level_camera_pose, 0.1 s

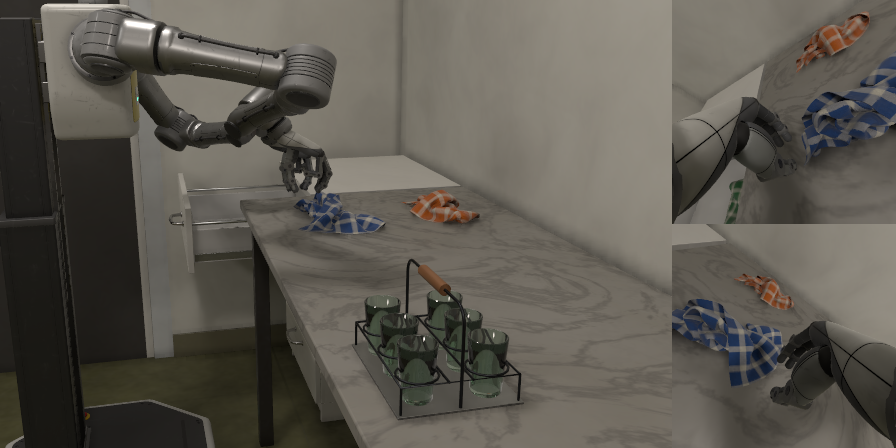R -74 396 1798, 0 100 0, 99 0 15, 39, tips 14 23 134, 26 78 135, 7 78 136, -11 43 71. L -112 448 2050, 0 100 -1, -83 0 -55, 28, tips 15 -29 134, 25 -73 136, 7 -73 135, -11 -43 71. Base. Camera 1319, 0 26 96, 100 0 0
R482599700500600500599500515039t500500500i500500500m500500500r500500500 L472612762500600499417500445028t500500500i500500500m500500500r500500500 B500500500

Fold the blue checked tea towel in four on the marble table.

L472613761501600500426500433028i500501500m500501500r500499499
